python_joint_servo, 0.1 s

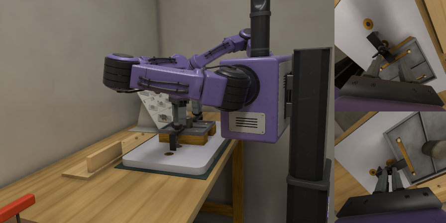R joints 142 47 48 131 -39 -82 100, 369 -160 114, -1 1 -100, 18 98 1, 14. L joints 104 35 88 127 -43 -107 -4, 340 54 117, 1 0 -100, 78 -62 0, 49. Torso joints 707. Base. Camera -186 945 363, 54 -82 -20, -84 -54 -6
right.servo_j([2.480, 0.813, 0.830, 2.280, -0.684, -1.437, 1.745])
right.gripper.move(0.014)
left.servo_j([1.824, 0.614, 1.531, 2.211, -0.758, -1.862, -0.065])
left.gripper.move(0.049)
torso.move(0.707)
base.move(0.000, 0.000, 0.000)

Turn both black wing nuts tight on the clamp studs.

right.servo_j([2.480, 0.805, 0.828, 2.270, -0.688, -1.431, 1.762])
right.gripper.move(0.000)
left.servo_j([1.852, 0.756, 1.487, 2.246, -0.749, -1.859, 0.049])
left.gripper.move(0.050)
